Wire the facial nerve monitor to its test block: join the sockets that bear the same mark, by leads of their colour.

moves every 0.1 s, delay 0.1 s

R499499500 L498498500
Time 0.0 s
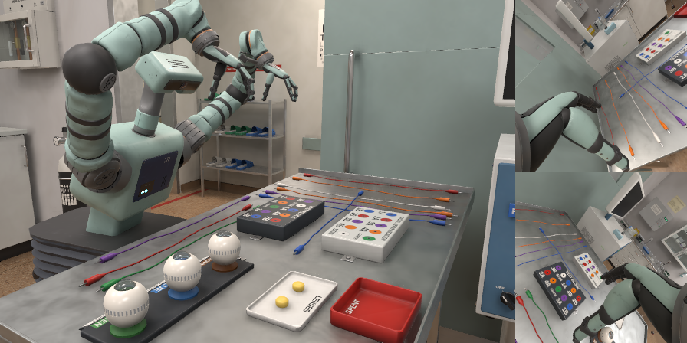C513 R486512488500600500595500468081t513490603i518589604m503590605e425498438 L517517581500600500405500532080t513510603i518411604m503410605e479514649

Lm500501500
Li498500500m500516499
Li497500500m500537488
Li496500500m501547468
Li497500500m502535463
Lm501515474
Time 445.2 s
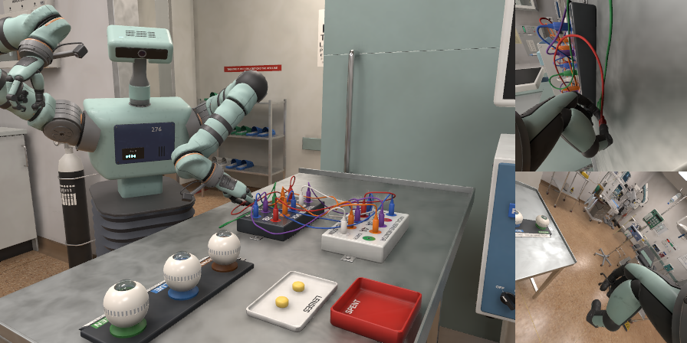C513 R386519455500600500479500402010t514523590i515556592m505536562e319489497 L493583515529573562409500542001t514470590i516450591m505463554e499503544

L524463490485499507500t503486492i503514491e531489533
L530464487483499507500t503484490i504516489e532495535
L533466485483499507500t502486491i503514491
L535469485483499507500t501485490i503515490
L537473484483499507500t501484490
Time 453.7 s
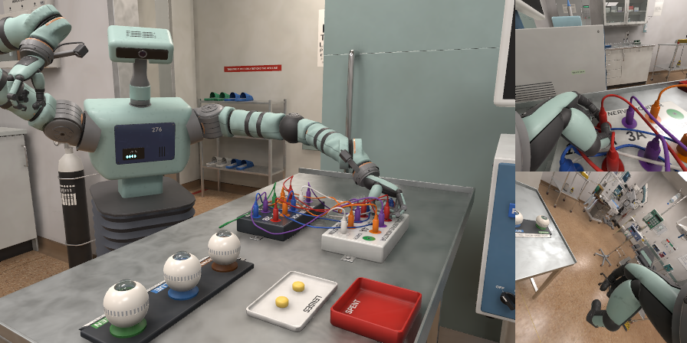C513 R386518456500600500479500402010t514523590i515556592m505536562e319490497 L573580465480575438406503534000t517469590i516450592m505464557e528539568

L498501500t497507501i499495500m500500507
Lt498507501i499496500m500499505
Lt498506501i499499500
hold
Li500501500
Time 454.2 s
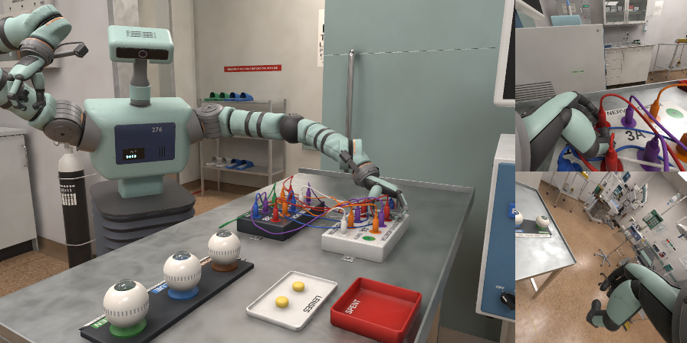C513 R386518456500600500479500402010t514523590i515556592m505536562e319490497 L573580465480576438406502534008t514475590i515446592m505463564e528539567

Lt499507501i500498500
hold
Lm500499500
Lt500505502
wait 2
L497500502m499500500
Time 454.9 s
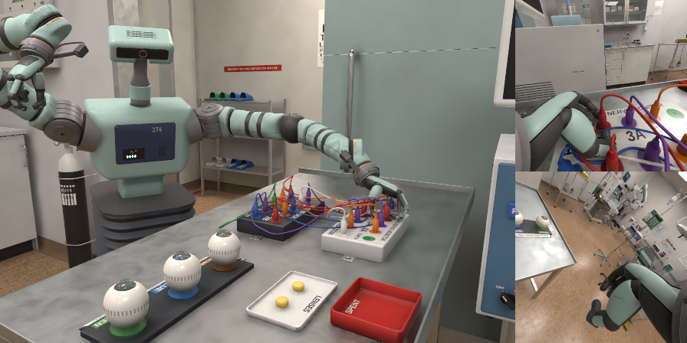C513 R386518456500600500479500402010t514523590i515556592m505536562e319490497 L573580465480576438406502534012t514478590i515444592m505463563e528539567

L495500502 B502501500
L493500503m500500499 B504503500
L491500504 B507504501
L489501505 B509505501
L488501505 B510506501
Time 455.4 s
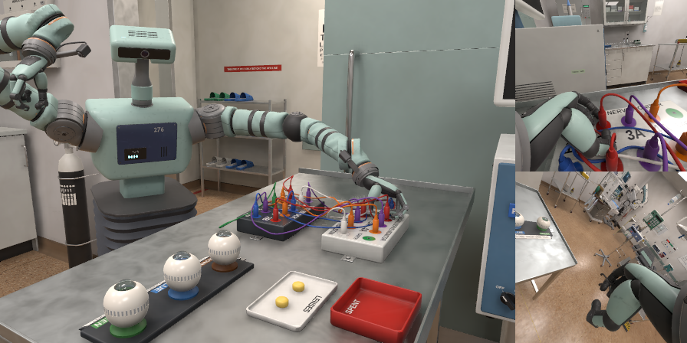C513 R390518454500600500479500402010t514523590i515556592m505536562e322490495 L573580465480575438406503533013t514479590i515443592m505463562e532538569

L486500506501501500500 B511507501
L485500507 B512508501
L485500507t500504501m500501500 B512508501
L484500507t500504500 B512508501
L484500507t499503500 B512507501
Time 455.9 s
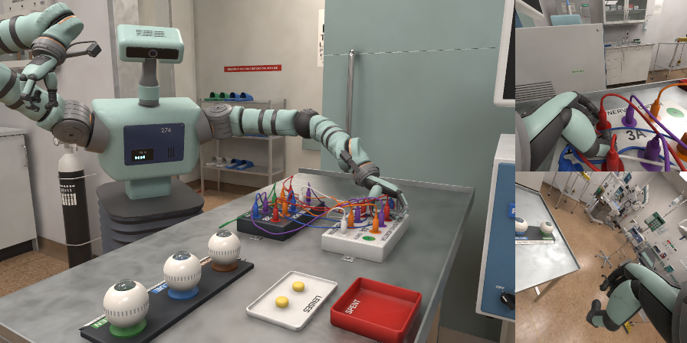C513 R397519450500600500480500402010t514523590i515556592m505536562e329490491 L573580465480576438406502534012t515479590i515443592m505464562e541536572

L485500507t499503500 B512507501
L486500506e501497504 B511506501
L489500505t499504500m500499500 B509505501
L491499504t498504500 B507504500
L492499503 B505503500
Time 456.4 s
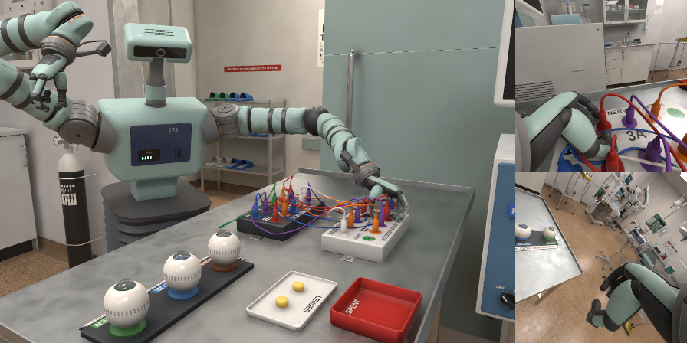C513 R402519447500600500480500402010t514523590i515556592m505536562e335490488 L573580465480576438406502533013t515480589i515443592m505464562e548534573

Lm500500501
L496500501t499504500m500500501
hold
hold
Lt499506501
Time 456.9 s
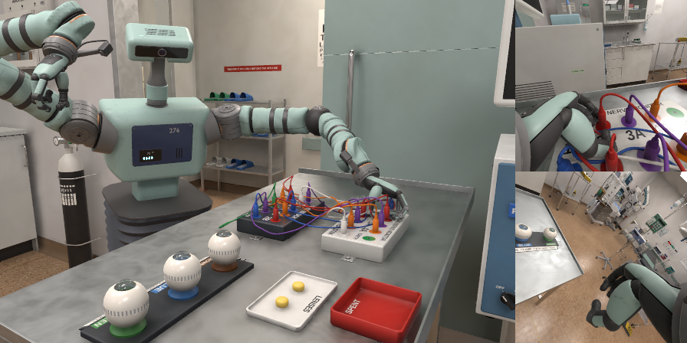C513 R403519446500600500480500402010t514523590i515556592m505536562e335490488 L573580465480576438406502534013t514479588i515443592m505463562e548534573

Lt499507500
hold
Lt500507501
hold
Lt501507501
hold
L498498501
L498498501500500500500t502507501
L498495500505500498500t502507500
L498490500511500496500t503507500
L498487499515499495500
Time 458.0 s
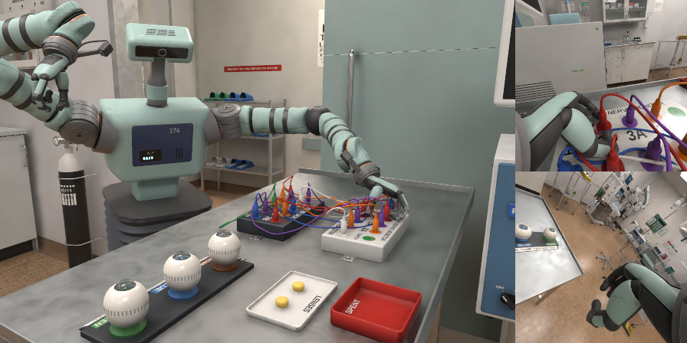C513 R403519446500600500480500402010t514523590i515556592m505536562e335490488 L573580465481580443406502534016t517482589i515443592m505464563e548532570

L498486499516499494500t502505500
L498486500517500494500
L498486500517500495500
L498489500517500495500
L499493500516500495500
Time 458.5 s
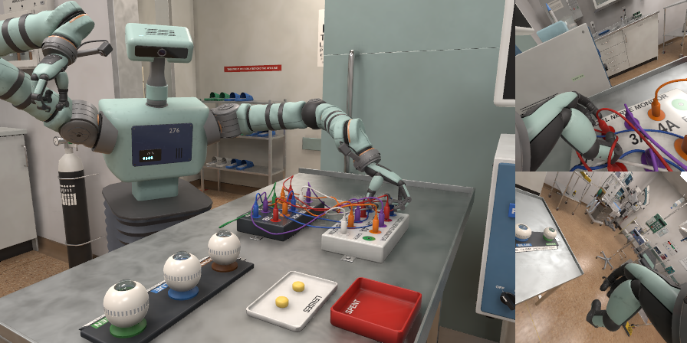C513 R403518447500600500480500402010t514523590i515556592m505536562e335490488 L573574465491596473406501534020t518486590i515443592m505463563e543526560

L499495499516500495500
L499496500516500495500
L498497501512500496500
hold
Lt500501500
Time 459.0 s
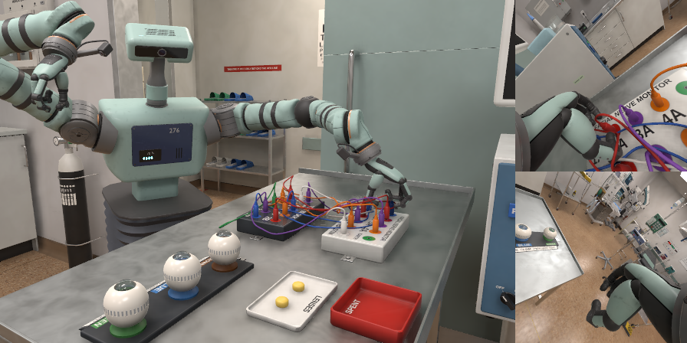C513 R403519446500600500480500402010t514523590i515556592m505536562e335490488 L573574466498600495406500534020t518487590i515443592m505463563e537525551

Lt498501501i500501500
Lt496499501i501505500
Lt496497501i500505500
L499498501t497496500i500505500
Lt499495500i500505500
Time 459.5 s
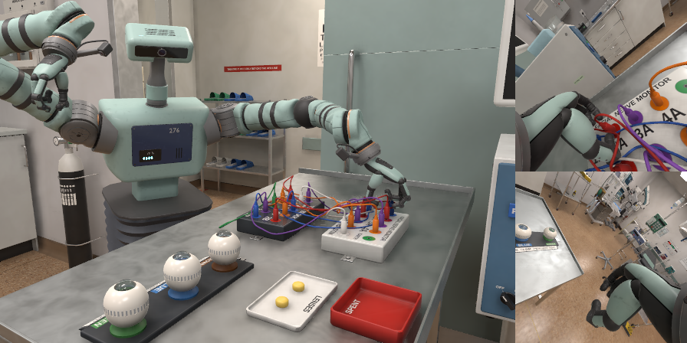C513 R402519446500600500480500402010t514523590i515556592m505536562e335490488 L573574466498600495406500534016t515485591i515448592m505463563e537525550

Lt500495500i501505500
Lt501495500i501505500
Lt501495500i501505500
Lt501495500i500500499
Lt500495500
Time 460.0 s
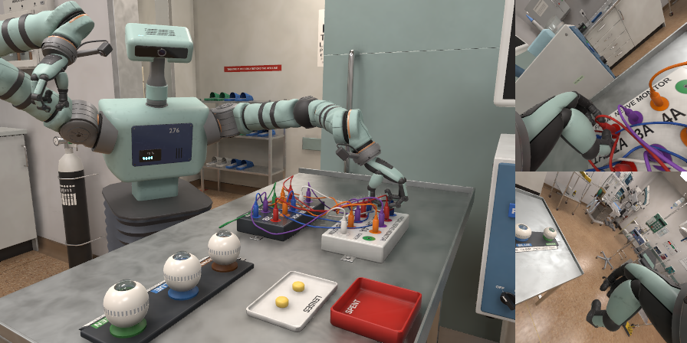C513 R403519446500600500480500402010t514523590i515556592m505536562e335490488 L574573466498600495406500534006t515477591i516454592m505463563e537525550

Lt500495500
Lt500495499
Lt500495499
Lt500496498i500504499m500500499
Lm500500498
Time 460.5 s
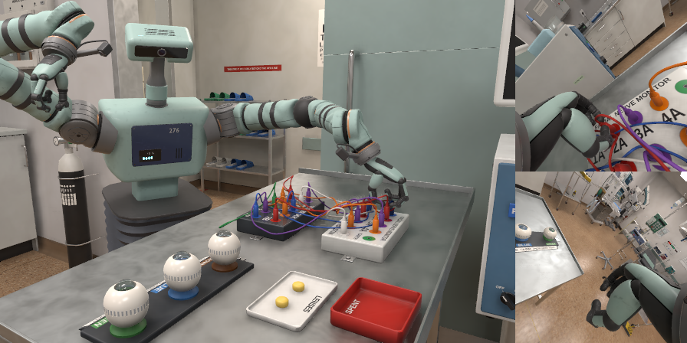C513 R402519446500600500480500402010t514523590i515556592m505536562e335490488 L573573466498600495406500534001t515471591i516452591m505463563e537525550

Lt501496498i501505498
Lt501494497i501505497m500500498
Li501506497m500500498
Lt501493497i501507497
Lt501492496
Lt501491496i502508496m500500499
hold
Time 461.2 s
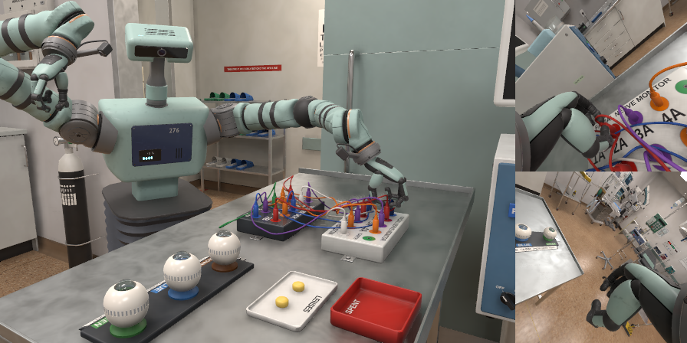C513 R402519446500600500480500402010t514523590i515556592m505536562e335490488 L573573466498600495406500534001t515472591i515453592m505463559e537525550

Lt501490495i502509495m500500499
hold
Lt501489494i499510494m500500499
hold
Lt502488493i497510493m500500499
